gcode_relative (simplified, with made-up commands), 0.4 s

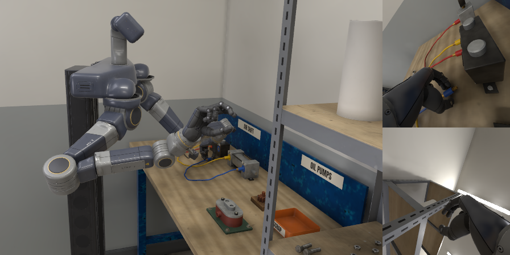R 422 -419 467, 79 -59 19, 17 50 85, 26, tips 15 27 124, 24 68 125, 7 68 125, -10 40 66, -21 39 60. L 419 476 15, 0 1 -100, 71 -71 0, 29, tips 15 -25 124, 24 -68 126, 6 -69 125, -10 -40 66, -21 -39 59. Base. Camera 310 -1461 745, 0 96 -28, 100 1 3

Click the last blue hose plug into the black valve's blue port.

T1 G91 G1 X0.0 Y0.0 Z0.0 A0.0 B0.0 C0.0 S25.6
T2 G91 G1 X-3.8 Y-0.7 Z-0.9 A0.0 B0.0 C0.0 S16.4
T2 M100 (thumb) 0.2 -6.0 0.0
T2 M100 (index) -0.3 8.5 -0.8
T2 M100 (middle) 0.0 6.8 0.0
